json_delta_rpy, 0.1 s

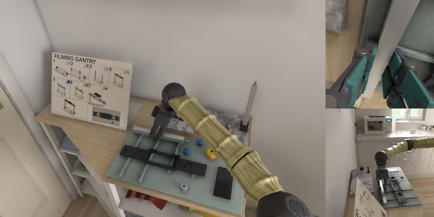R 760 148 41, -9 33 -94, -96 -26 0, 19. Camera 232 -277 765, 61 44 -66, 56 -83 -5

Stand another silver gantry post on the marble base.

{"arm": {"position": {"x": 0.7, "y": -0.8, "z": 10.6}, "grip": 0.00}}
